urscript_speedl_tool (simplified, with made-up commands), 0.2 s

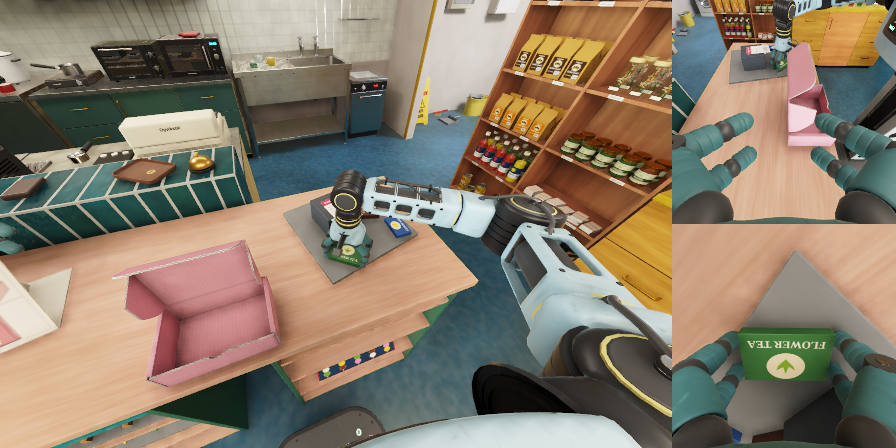R 32 497 381, 2 100 5, -95 0 31, 85, tips 19 -48 131, 19 53 131, -19 52 131, -19 -49 131. L -464 257 187, 83 47 31, 35 0 -94, 52, tips 19 34 117, 19 -34 117, -19 -34 117, -19 34 117. Base. Head -20 45. Camera 1386, 0 71 71, 100 0 0

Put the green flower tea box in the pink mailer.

right: speedl(in_tool([-0.003, 0.001, -0.012, 0.00, 0.00, 0.00]), a=5)
right: rq_move(98)
right: set_thumb([0.000, 0.015, 0.001])
right: set_index([0.000, -0.020, 0.000])
right: set_middle([0.000, -0.014, 0.000])
right: set_ring([0.000, 0.021, -0.005])
left: speedl(in_tool([0.000, 0.000, 0.000, 0.00, 0.00, 0.00]), a=5)
left: rq_move(136)
left: set_thumb([0.000, 0.000, 0.000])
left: set_index([0.000, 0.000, 0.000])
left: set_middle([0.000, 0.000, 0.000])
left: set_ring([0.000, 0.000, 0.000])
set_base([0.000, 0.000, 0.00])
set_head([0.00, 0.00])
